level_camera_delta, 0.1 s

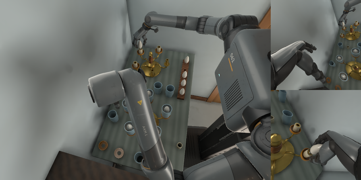R -33 840 910, 1 100 2, -95 2 -30, 43, tips 17 17 124, 26 76 125, 6 76 125, -13 40 66. L -140 494 284, 0 100 1, 55 1 -83, 96, tips 17 13 122, 29 -106 123, 6 -107 125, -13 -40 67. Base. Camera 1018, -7 86 51, 100 8 0

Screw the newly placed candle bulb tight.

R497497499498467501501t500500500i500500500m500500500r500500500 L499500500500500500500t500500500r500500500 B500500500
